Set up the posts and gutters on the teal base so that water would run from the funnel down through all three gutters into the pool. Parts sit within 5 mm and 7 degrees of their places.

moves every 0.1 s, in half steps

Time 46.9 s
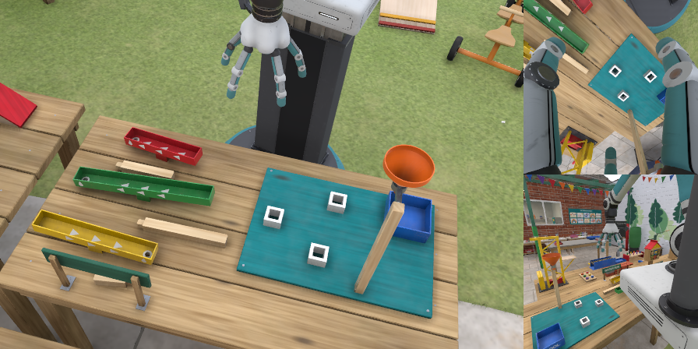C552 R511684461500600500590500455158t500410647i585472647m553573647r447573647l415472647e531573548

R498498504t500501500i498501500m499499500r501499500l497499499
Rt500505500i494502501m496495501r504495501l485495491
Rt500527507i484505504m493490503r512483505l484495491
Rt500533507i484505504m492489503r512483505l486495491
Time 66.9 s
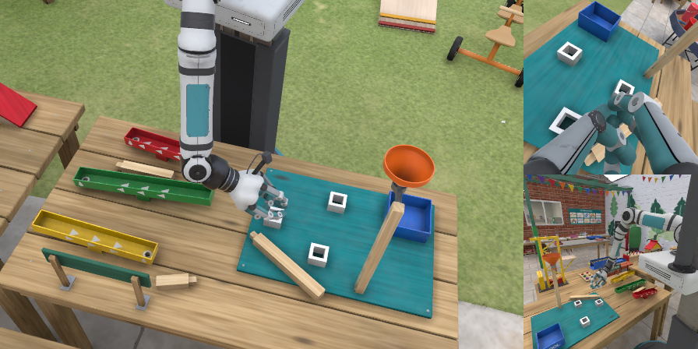C552 R529764431583556497467544417029t500528600i508497644m508516647r490519648l493497644e478636476

hold
hold
R505504496495494509500
R511510488488484520500
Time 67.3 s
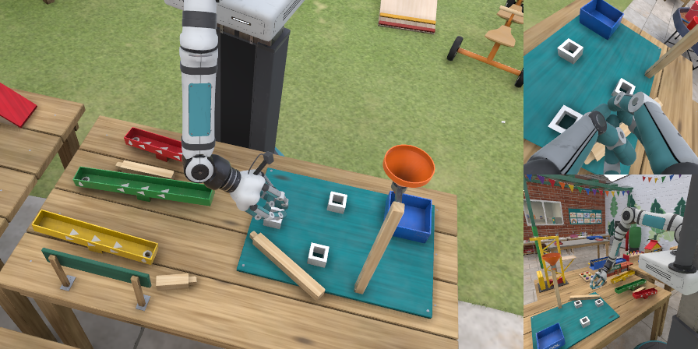C552 R529765430580559498468541414029t500528600i508497644m508516647r490519648l493497644e478636476

R513510482480474529500
R507510477475468533500
R500510474470464537500
R498510476469462538500
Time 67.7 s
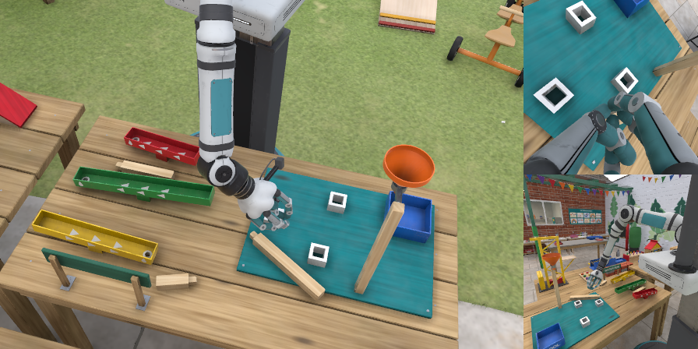C552 R530768425563577502483517403029t500528600i508497644m508516647r490519648l493497644e485634477

R498514481468458536500
R499520486468456533500
R498522488468456531500
R500522490468456531500
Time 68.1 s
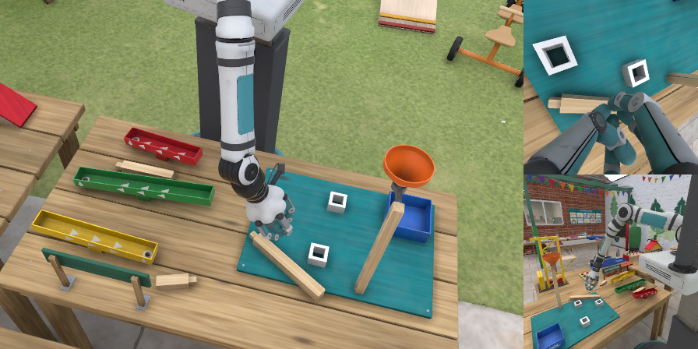C552 R529773421543590500515493401029t500528600i508497644m508516647r490519648l493497644e492632478

R501518489470454529500
R502514486468452528500
R502510480469452525500
R505508478470454524500
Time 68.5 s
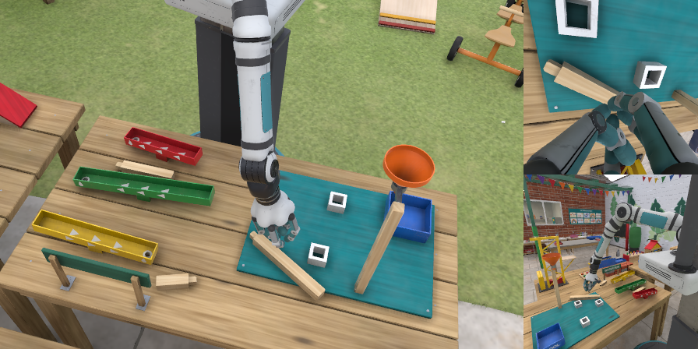C552 R529777416526596490550478417029t500528600i508497644m508516647r490519648l493497644e499633479

R506512475475460520500
R505518481480468516500
R503526488486480511500
R502526493491490505500
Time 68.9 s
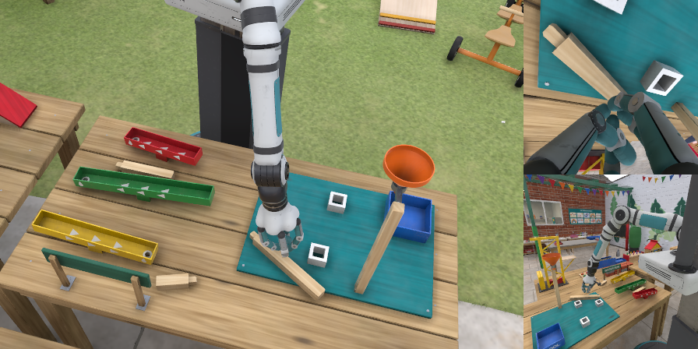C552 R530782412519597482569474432029t500528600i508497644m508516647r490519648l493497644e503636479

R498518501
R497504502500498500500
hold
R500498503
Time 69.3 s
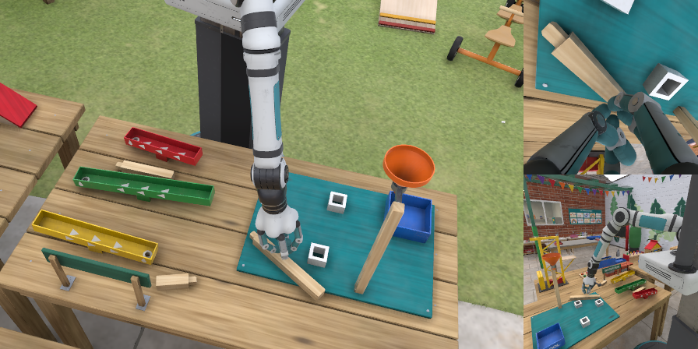C552 R530784412519597482570474433029t500528600i508497644m508516647r490519648l493497644e503638479

Ri510497502m508505500r493505499l490498503
Ri508498501l492498501
Ri508498500m507505499r493506499l492498500
Ri508498500m506507499r494507499l492498500
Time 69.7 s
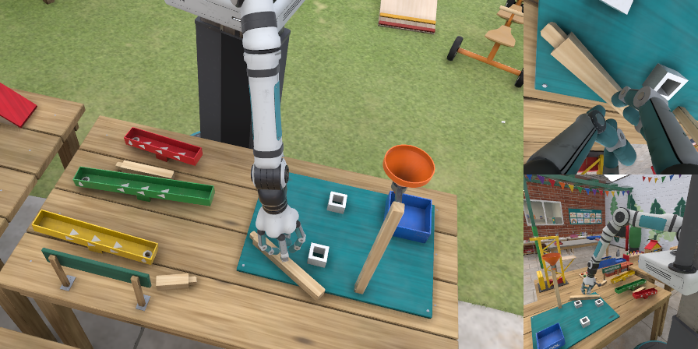C552 R530784412519597482570474433039t500528600i516495645m515521646r483524647l485495644e503639479

Ri509497500m506508500r494509500l491497500
Ri510497501m507510501r493510500l489497501
Ri512496502m508511501r492511501l488496502
Ri510497502m508511501r492511500l489497502
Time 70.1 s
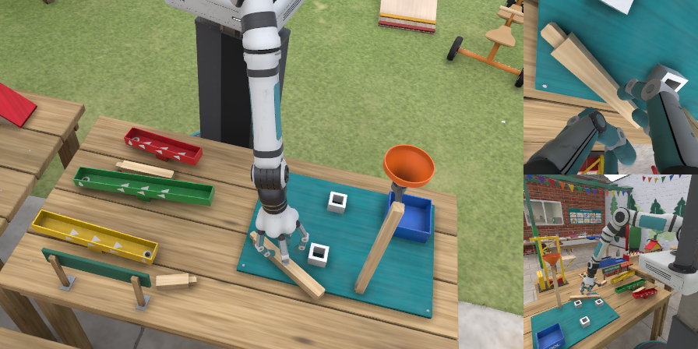C552 R530784412519597482570474433058t500528600i528491646m523532647r475535647l473491646e503639479

Ri507498501m508511500r492511500
Rm508511500
hold
Rm503504499
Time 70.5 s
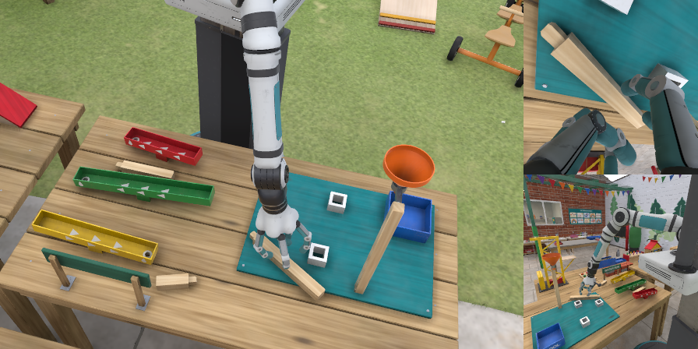C552 R530784412519597482570474433075t500528600i532489647m532544647r468544647l468490646e503639479

hold
R498500501
R497514502498502501500
R496530501
R497540502
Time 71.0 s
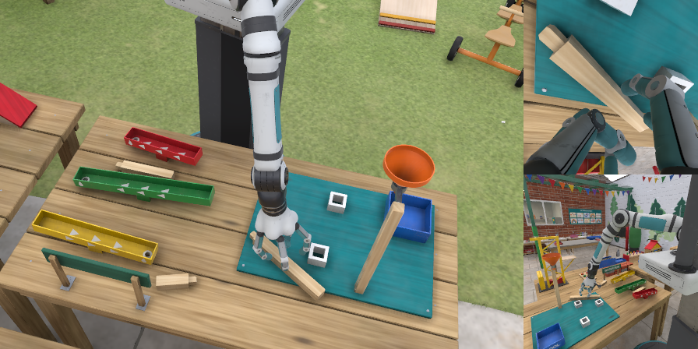C552 R530787412518597482569474433075t500528600i533489647m532544646r468544647l467490646e503642478

R498540501
R498532501
R498520501
R498508504
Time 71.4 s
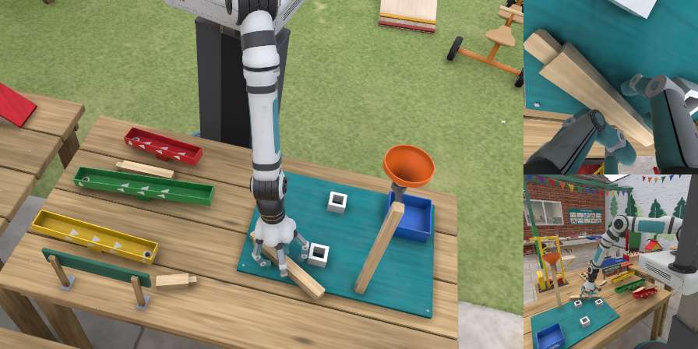C552 R530795412518597482569474433075t500528600i533489647m532544646r468544647l467490646e503648477

R500500503
hold
hold
Ri491503501m493490501r507490500l509503501
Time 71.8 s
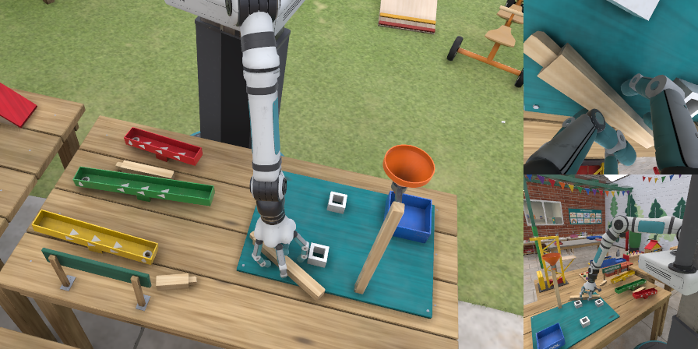C552 R530795412518597482569474433075t500528600i532489647m532544646r468544647l468490647e503649477

Ri492503501m495494503r504493503l508502501
Ri492503501m495493503r505493503l508502501
Ri491503500m495493502r505493502l509503500
Ri490503499m495493502r506493502l509503499
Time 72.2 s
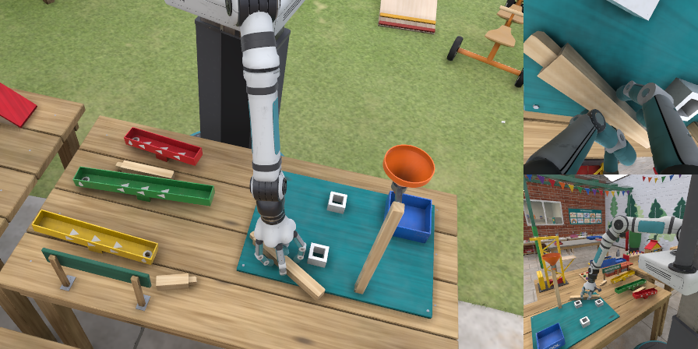C552 R530795412518597482569474433060t500528600i522493648m525535650r475535650l478493648e503649477

Ri489503498m495492501r506492501l511504498
Ri488504496m494491500r507491500l512504497
Ri487504495m493490499r508489498l512503496
Ri486503495m492490499r508488498l514502495
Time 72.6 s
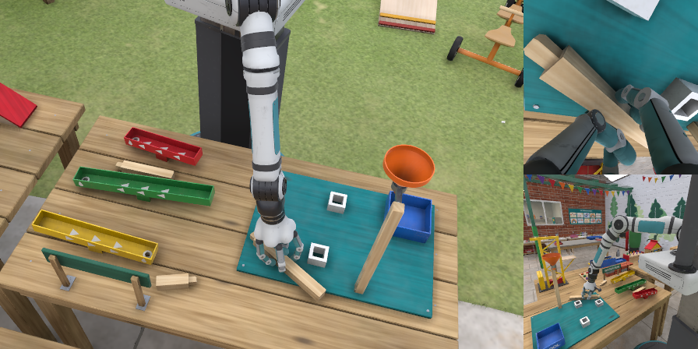C552 R530795412518597482569474433046t500528600i520495649m521526651r480525651l481495649e503649477

Rm491490498r509488497
Ri486502494m488490496r512489495
Rm489493497r511492496
R500496503m489495497r511495496
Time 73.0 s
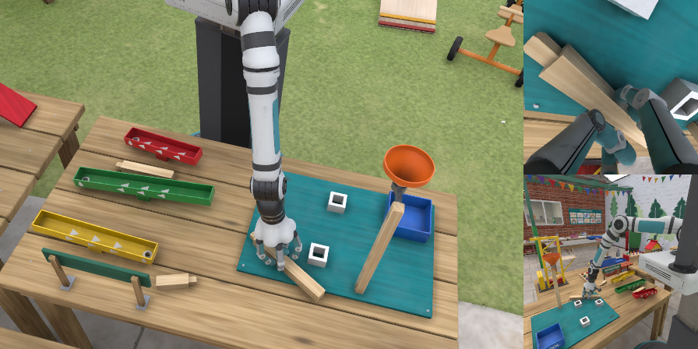C552 R530795412518597482569474433042t500528600i520494650m520523651r480521651l481494650e503648477

R500474503502502499500
R501450502503506498500
R508436501511520491500
R517440505522536483500
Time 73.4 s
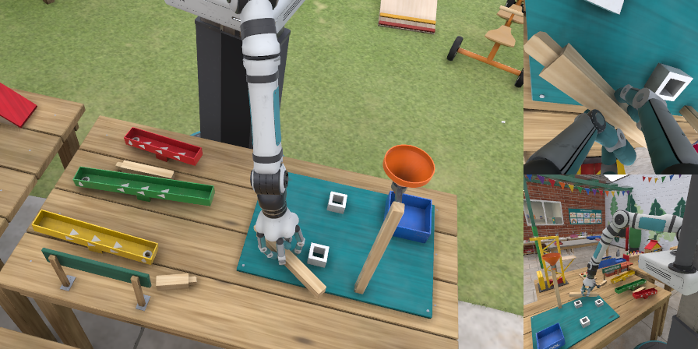C552 R531785412521597486561476424042t500528600i520494650m520523651r480521651l481494650e503642478

R519448505529548479500
R521456507532550479500
R519462505532550479500
R518468503532550479500
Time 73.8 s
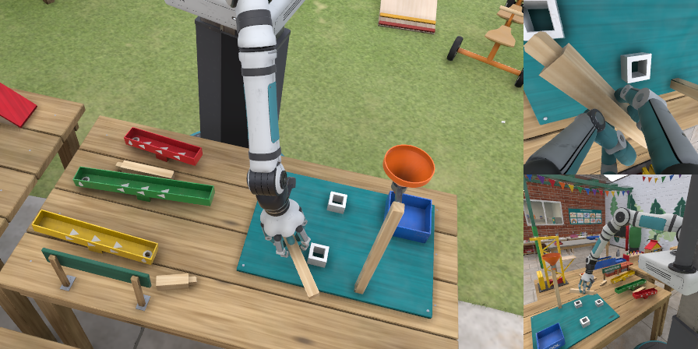C552 R536777413532595498525490404042t500528600i520494650m520523651r480521651l481494650e501639478

R515472503534550478500
R515474503534548478500
R514474502534548475500
R514474502534548475500
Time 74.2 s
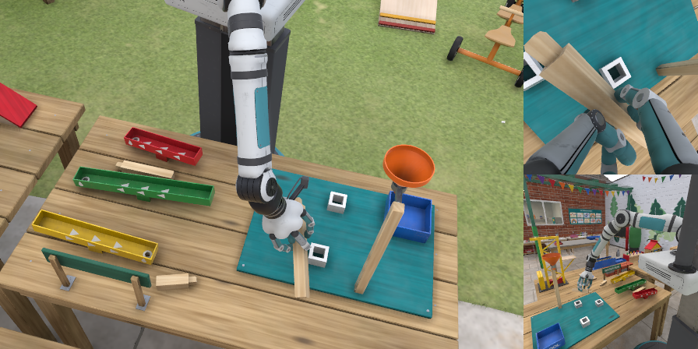C552 R540771413548587507489514402042t500528600i520494650m520523651r480521651l481494650e497641477

R514472502535546477500
R515470503537544476500
R515468503536544474500
R517468505536544474500
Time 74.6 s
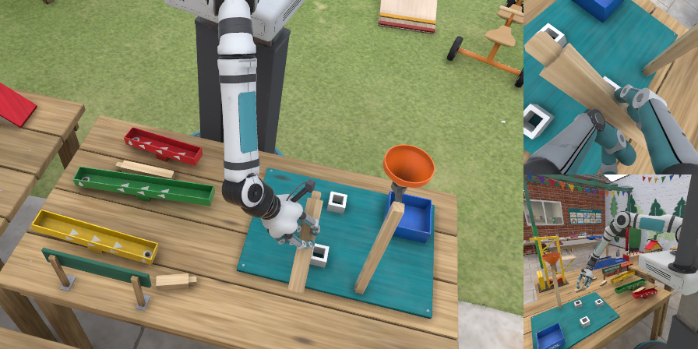C552 R544765413566575510463543418042t500528600i520494650m520523651r480521651l481494650e493643476

R515466506537544473500
R515464506537544473500
R515464506536542471500
R513464507537540470500
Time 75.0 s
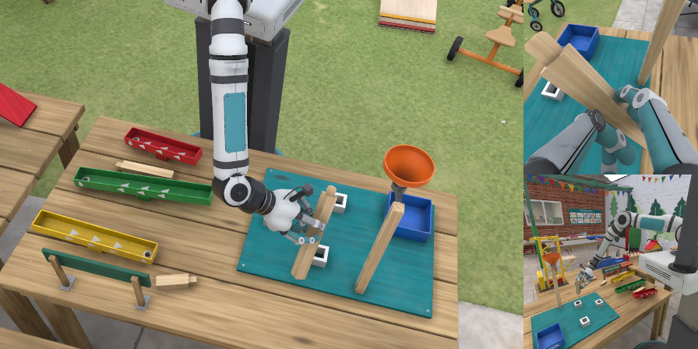C552 R548758414580560506453568443042t500528600i520494650m520523651r480521651l481494650e490642476

R512466506537540470500
R513470507536542468500
R513476510536540468500
R512482511536538468500
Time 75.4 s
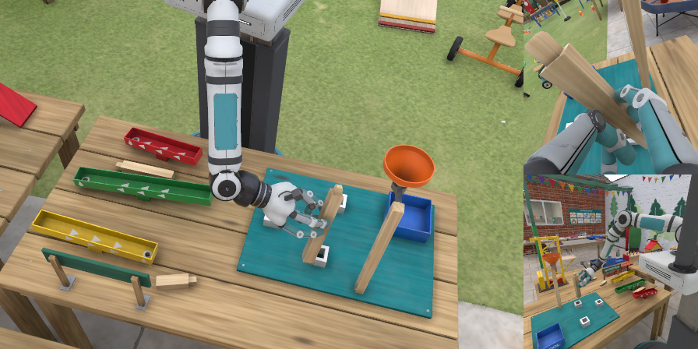C552 R551751415592538492461591484042t500528600i520494650m520523651r480521651l481494650e488642476

R509492511529534472500
R506502511522528477500
R505514509516518485500
R502522506510510490500
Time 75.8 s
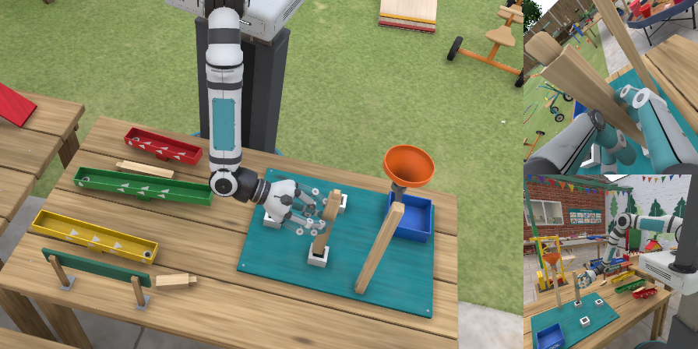C552 R553753416594527480474596505042t500528600i520494650m520523651r480521651l481494650e489644475

R501516504
hold
R500496503500500500500
hold
hold
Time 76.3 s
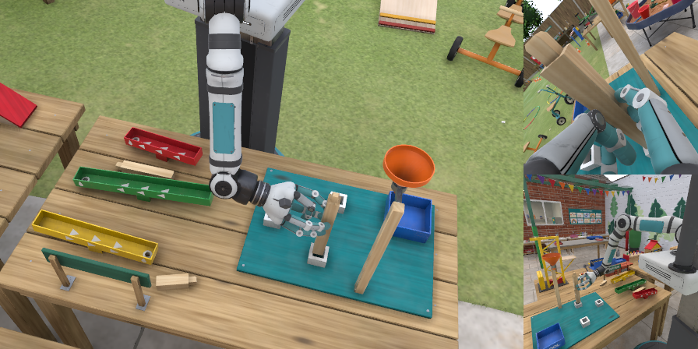C552 R553754416594526479475597506042t500528600i520494650m520523651r480521651l481494650e489647475

R501500504499500498500
R502502503
R502502503499500498500
R500502503
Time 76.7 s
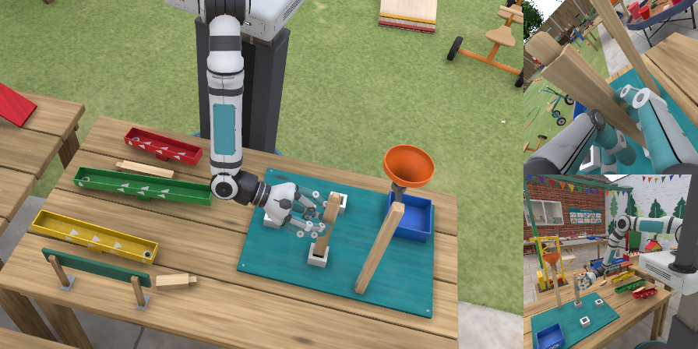C552 R553755416595525479476597506042t500528600i520494650m520523651r480521651l481494650e489648475

R500508503
R500514503
R500520503
R500522503
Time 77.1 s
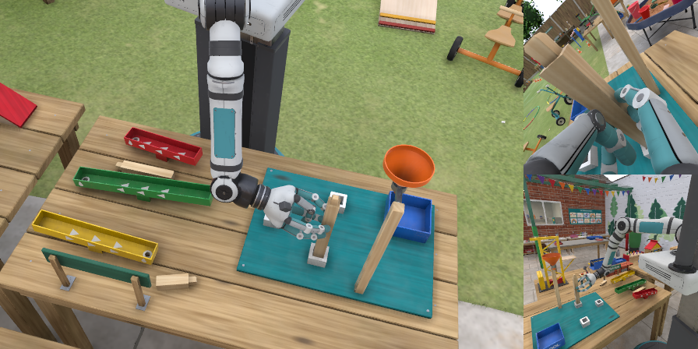C552 R554759416595525479476597506042t500528600i519494650m520523651r481521651l480494650e489652474

R500520503
R498520504
R498514504
R498510504
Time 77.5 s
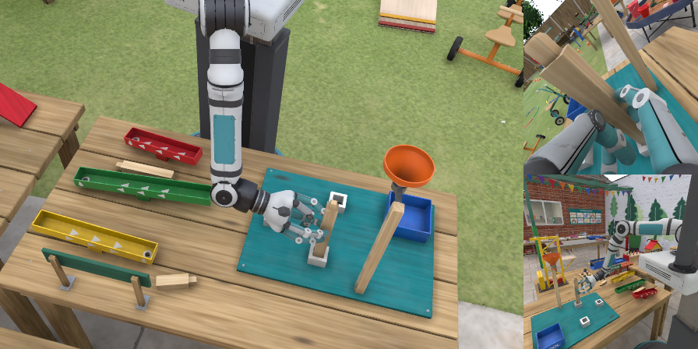C552 R553763416595525479476597506042t500528600i519494650m520523651r481521651l480494650e489656474

R498504501
hold
hold
hold
Ri506498500m507510501r493510501l494498500
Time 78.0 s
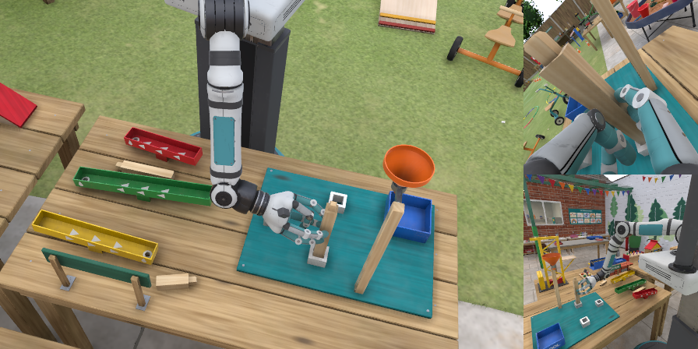C552 R553764416595525479476597506041t500528600i520494650m520522651r481520650l481494650e489657474

Ri508497500l492497500
Ri508497500m506510500r494509500l492497500
Ri508497499m506509499r494509499l492497499
Ri507498499m504508498r497508498l492498499
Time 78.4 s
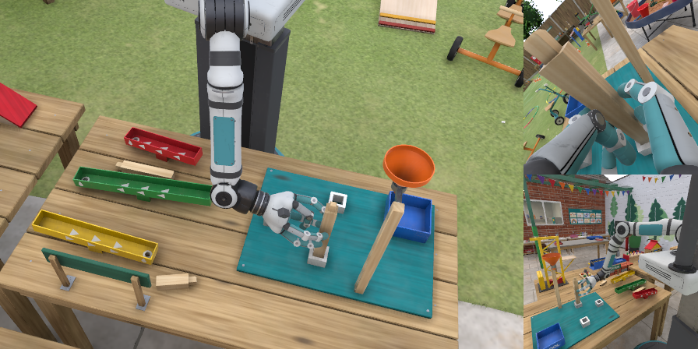C552 R553764416595525479476597506057t500528600i528491649m527533652r474530651l473491649e489657474

Ri505498499m503508498r497508498l495499499
Ri503499498m503508497r497508497l497499498
R500498503m504507497r495509498
Rr496507498
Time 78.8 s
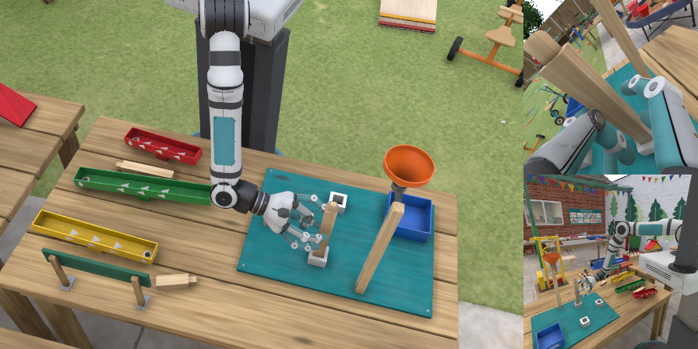C552 R553764416595525479476597506071t500528600i532489647m531542648r470540648l468490647e489657474

Rm502503498l499500500
hold
hold
hold
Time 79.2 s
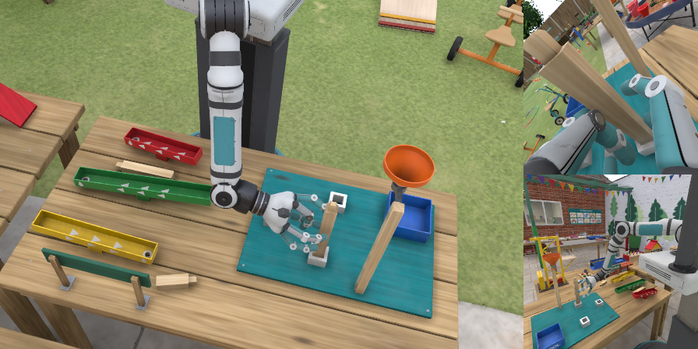C552 R553764416595525479476597506076t500528600i532489647m533544647r467544647l467490647e489657474

hold
hold
hold
hold
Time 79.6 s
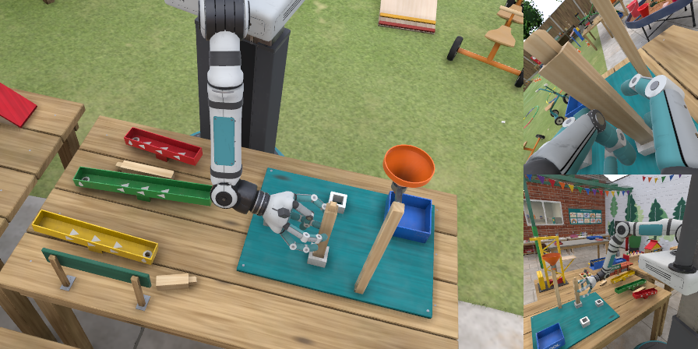C552 R553764416595525479476597506076t500528600i532489647m533545646r467544647l467490647e489657474

hold
hold
hold
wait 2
R478488508
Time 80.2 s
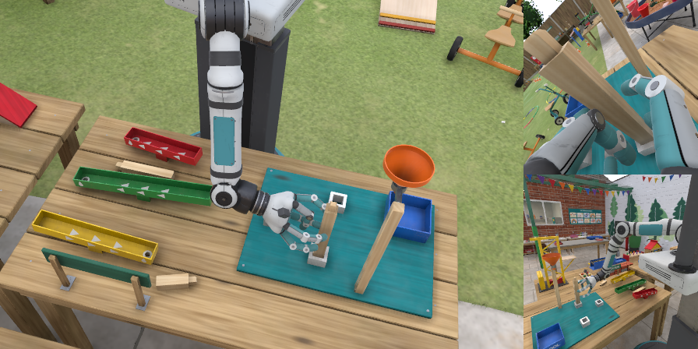C552 R553764416595525479476597506076t500528600i532489647m533545646r467544647l467490647e489657474

R453480512497502502500
R426486510489508512500
R409500508483514524500
R407514503480516536500
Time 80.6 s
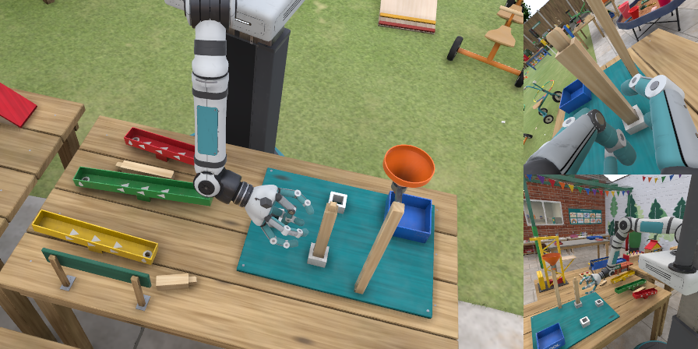C552 R539763417591531472468595501076t500528600i532489647m533545646r467544647l467490647e481649474

R413526500479518547500
R422534496483514555500
R426536490487512557500
R432532483492510560500
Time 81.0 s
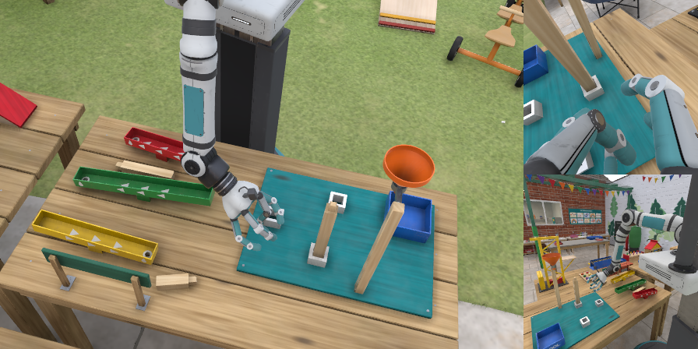C552 R521770416570556457435576494076t500528600i532489647m533545646r467544647l467490647e478638476

R436530477498508561500
R438524470500506561500
R438522465503506562500
R441518458506506562500
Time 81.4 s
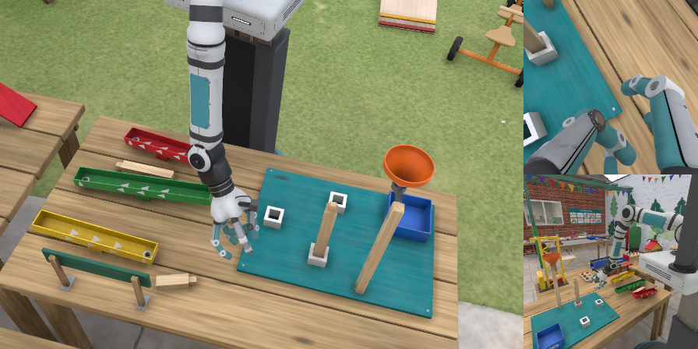C552 R507777409538580454409541497076t500528600i532489647m533545646r467544647l467490647e482632477

R443516454509506559500
R446518451511506558500
R446520451513504558500
R447520453518502555500
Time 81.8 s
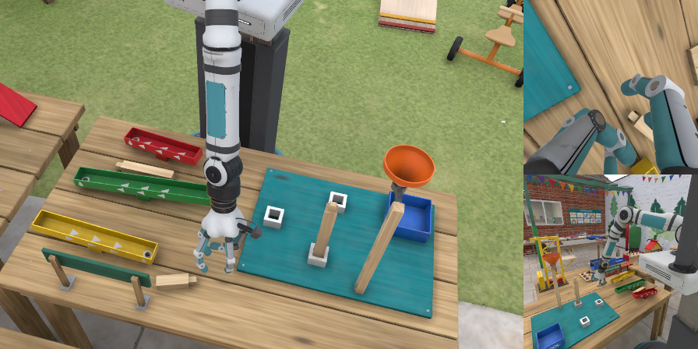C552 R493782400499592461400500501076t500528600i532489647m533545646r467544647l467490647e488637477

R448516457524502550500
R445506473531500542500
R443494487535498534500
R449490497535496521500
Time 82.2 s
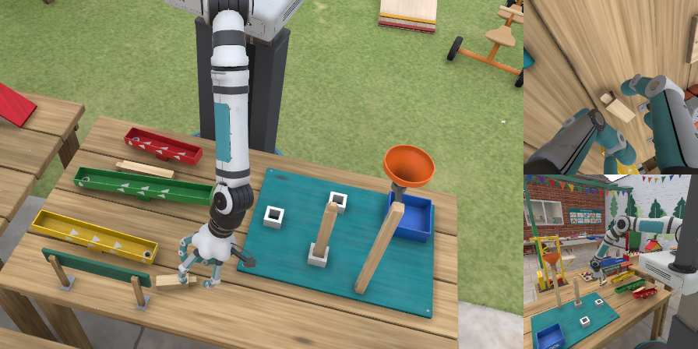C552 R480784394470594481405469497076t500528600i532489647m533545646r467544647l467490647e490650475

R461494506532496511500
R477508506521498504500
R491520505508498501500
R497516505
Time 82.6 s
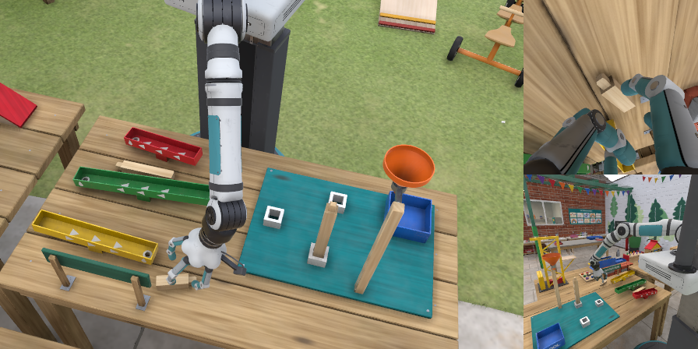C552 R474786395466594496407466489076t500528600i532489647m533545646r467544647l467490647e488659474

hold
hold
hold
R498516501500500500500
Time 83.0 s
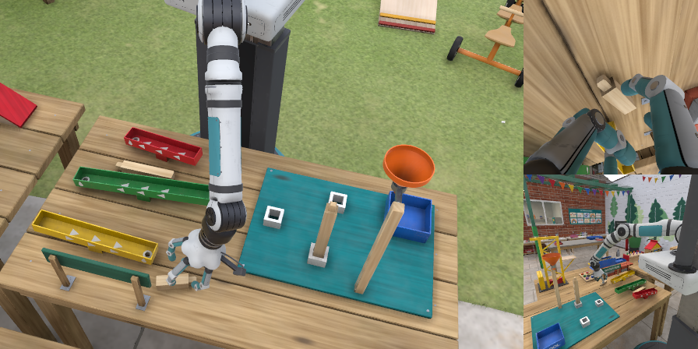C552 R474787395466594495407466489076t500528600i532489647m533545646r467544647l467490647e488660474

R497534500
R498544501
R498540501500500500500
R500532503
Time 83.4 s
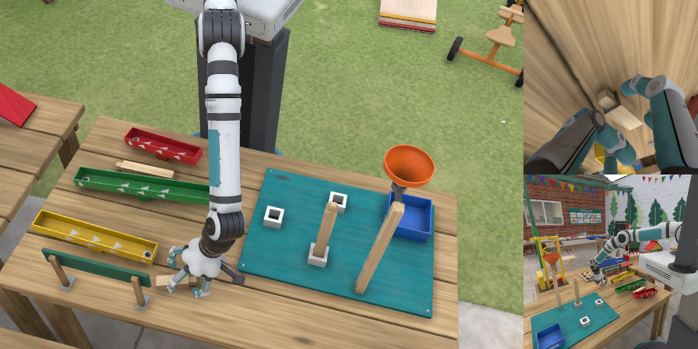C552 R474796395466594496407466489076t500528600i532489647m533545646r467544647l467490647e488670475

R500520503
R500508503
hold
hold
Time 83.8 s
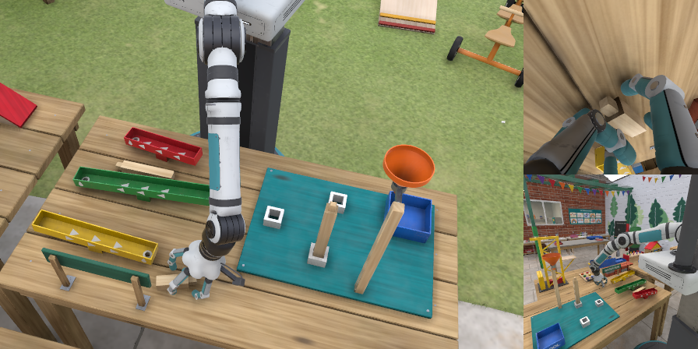C552 R474798395466594496407466489076t500528600i532489647m533545646r467544647l467490647e488674475

hold
Ri491503501m494492500r507490500l510503500
Ri492503501m495494503r505494503l508502501
Ri492503501m495494503r505494503l508502501
Ri491503500m495493503r505494503l509503500
